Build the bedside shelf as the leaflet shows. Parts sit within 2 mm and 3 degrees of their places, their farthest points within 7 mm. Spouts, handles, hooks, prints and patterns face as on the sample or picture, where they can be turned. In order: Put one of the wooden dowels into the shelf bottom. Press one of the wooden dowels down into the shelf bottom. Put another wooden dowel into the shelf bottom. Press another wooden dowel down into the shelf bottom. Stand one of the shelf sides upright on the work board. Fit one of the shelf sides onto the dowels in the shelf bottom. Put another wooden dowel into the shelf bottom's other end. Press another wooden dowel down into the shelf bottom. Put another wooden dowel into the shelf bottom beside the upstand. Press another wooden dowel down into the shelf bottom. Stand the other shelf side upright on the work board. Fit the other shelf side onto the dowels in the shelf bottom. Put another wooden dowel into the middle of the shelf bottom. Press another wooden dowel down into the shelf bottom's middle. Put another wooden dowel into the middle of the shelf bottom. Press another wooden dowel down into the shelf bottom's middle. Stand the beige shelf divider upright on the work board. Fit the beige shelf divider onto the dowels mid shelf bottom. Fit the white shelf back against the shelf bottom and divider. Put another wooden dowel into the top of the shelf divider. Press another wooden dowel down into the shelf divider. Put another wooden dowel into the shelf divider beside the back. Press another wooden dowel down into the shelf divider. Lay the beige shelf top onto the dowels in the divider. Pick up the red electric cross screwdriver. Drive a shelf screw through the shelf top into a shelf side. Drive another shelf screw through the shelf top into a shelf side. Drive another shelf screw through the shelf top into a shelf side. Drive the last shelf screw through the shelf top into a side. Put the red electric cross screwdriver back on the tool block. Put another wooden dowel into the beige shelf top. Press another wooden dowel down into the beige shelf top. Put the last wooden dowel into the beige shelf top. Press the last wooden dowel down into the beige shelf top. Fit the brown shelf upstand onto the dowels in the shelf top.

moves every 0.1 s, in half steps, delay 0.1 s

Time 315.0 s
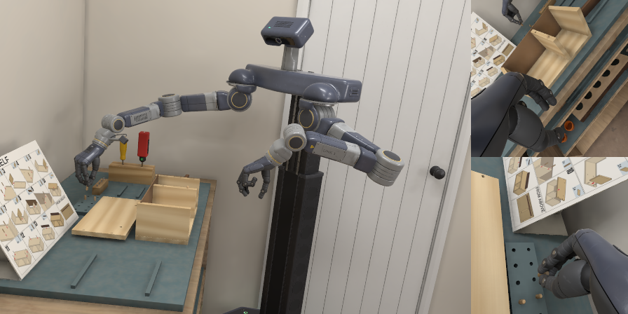C514 R378640646500600500439500421000t515538625i524551626m506553626r490540564l479539558e438578729 L525622597500600500593499462034t515478625i524429625m506429626r490460566l478461560e623586584

R557408492500482498500e499452528
R561416490500480500500e500458522
R571436489500476500500
R582456488500472500500
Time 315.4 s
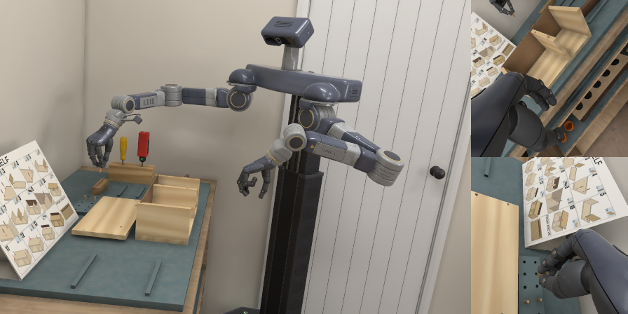C514 R391622643499600500451500413000t515538625i524551626m506553626r490540564l479539558e438568736 L525621597500600500593499462034t515478625i524429625m506429626r490460566l478461560e623586584

R594478487500468498500
R604494486500466498500e503500510
R606500485500466500500e503500510
R606500485500466500500e502506504
